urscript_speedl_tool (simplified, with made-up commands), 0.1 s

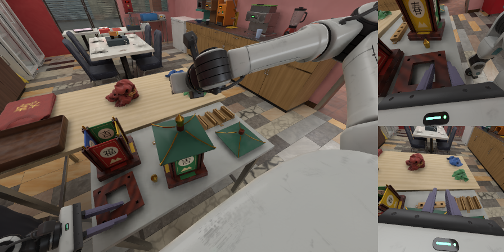R -21 250 451, -26 57 78, 95 0 31, 28. L -253 573 120, 69 57 45, 55 0 -84, 41. Base. Head -32 45. Camera 608, 0 71 71, 100 0 0

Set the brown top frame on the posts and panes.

right: speedl(in_tool([0.000, 0.000, 0.000, 0.00, 0.00, 0.00]), a=5)
right: rq_move(200)
left: speedl(in_tool([0.166, -0.025, -0.103, -0.05, 0.03, 0.05]), a=5)
left: rq_move(193)
set_base([0.000, 0.000, 0.00])
set_head([0.00, 0.00])
